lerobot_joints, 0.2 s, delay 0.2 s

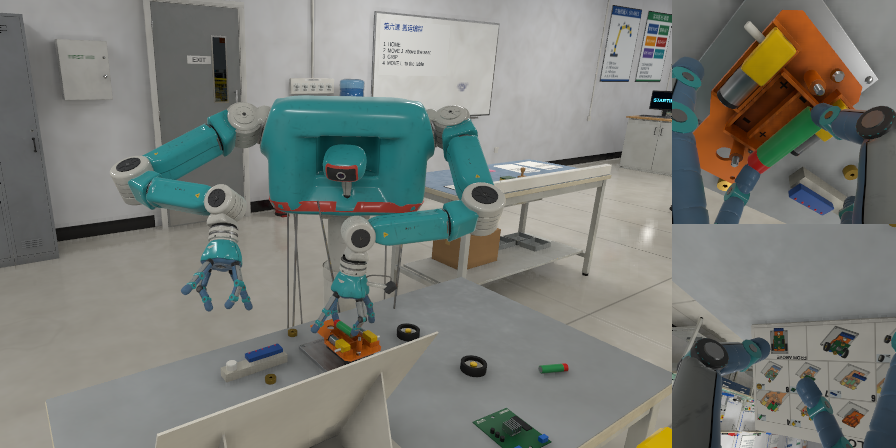R joints 41 58 -54 118 32 -72 7, 501 -265 1049, 62 2 -78, 37 87 32, 32, tips 0 -23 123, 96 0 109, 0 23 123, -92 0 112. L joints 61 17 -77 89 59 -78 -63, 384 -9 943, 6 -10 -99, 84 55 -1, 57, tips 0 34 122, 75 0 122, 0 -36 122, -83 0 119. Torso joints 621. Base. Camera 1396 -61 1498, -95 2 -30, 2 100 2
{"right_j1.pos": 41.1, "right_j2.pos": 58.2, "right_j3.pos": -53.9, "right_j4.pos": 118.5, "right_j5.pos": 31.6, "right_j6.pos": -72.1, "right_j7.pos": 7.2, "right_grip.pos": 26, "right_thumb_x.pos": 0.0, "right_thumb_y.pos": -22.9, "right_thumb_z.pos": 123.2, "right_index_x.pos": 95.9, "right_index_y.pos": 0.0, "right_index_z.pos": 108.6, "right_middle_x.pos": 0.0, "right_middle_y.pos": 23.0, "right_middle_z.pos": 123.2, "right_ring_x.pos": -92.0, "right_ring_y.pos": 0.0, "right_ring_z.pos": 112.2, "left_j1.pos": 60.6, "left_j2.pos": 16.6, "left_j3.pos": -76.8, "left_j4.pos": 89.1, "left_j5.pos": 59.2, "left_j6.pos": -78.0, "left_j7.pos": -63.3, "left_grip.pos": 45, "left_thumb_x.pos": 0.0, "left_thumb_y.pos": 34.3, "left_thumb_z.pos": 122.5, "left_index_x.pos": 75.4, "left_index_y.pos": 0.0, "left_index_z.pos": 121.8, "left_middle_x.pos": 0.0, "left_middle_y.pos": -36.1, "left_middle_z.pos": 122.4, "left_ring_x.pos": -82.7, "left_ring_y.pos": 0.0, "left_ring_z.pos": 119.0, "t1.pos": 621.0, "forward.pos": 0.0, "left.pos": 0.0, "turn_left.pos": 0.0}

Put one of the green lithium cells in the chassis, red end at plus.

{"right_j1.pos": 41.1, "right_j2.pos": 58.2, "right_j3.pos": -53.9, "right_j4.pos": 118.5, "right_j5.pos": 31.6, "right_j6.pos": -72.1, "right_j7.pos": 7.2, "right_grip.pos": 26, "right_thumb_x.pos": 0.0, "right_thumb_y.pos": -23.7, "right_thumb_z.pos": 122.5, "right_index_x.pos": 95.9, "right_index_y.pos": 0.0, "right_index_z.pos": 108.5, "right_middle_x.pos": 0.0, "right_middle_y.pos": 22.9, "right_middle_z.pos": 122.7, "right_ring_x.pos": -94.8, "right_ring_y.pos": 0.0, "right_ring_z.pos": 109.5, "left_j1.pos": 59.6, "left_j2.pos": 16.6, "left_j3.pos": -75.6, "left_j4.pos": 86.8, "left_j5.pos": 62.4, "left_j6.pos": -76.6, "left_j7.pos": -66.6, "left_grip.pos": 33, "left_thumb_x.pos": 0.0, "left_thumb_y.pos": 1.3, "left_thumb_z.pos": 106.5, "left_index_x.pos": 75.1, "left_index_y.pos": 0.0, "left_index_z.pos": 121.9, "left_middle_x.pos": 0.0, "left_middle_y.pos": 8.9, "left_middle_z.pos": 97.4, "left_ring_x.pos": -85.0, "left_ring_y.pos": 0.0, "left_ring_z.pos": 117.1, "t1.pos": 621.0, "forward.pos": 0.0, "left.pos": 0.0, "turn_left.pos": 0.0}
